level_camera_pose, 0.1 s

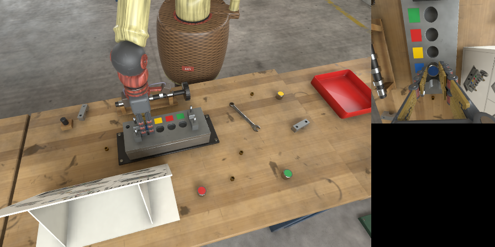R -137 597 415, 0 100 -1, 24 -1 -97, 28. Base. Camera 705, -1 82 58, 100 1 0
R466649354500600499524499403028 B500500500

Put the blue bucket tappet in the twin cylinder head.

R466651354500600499525499403015
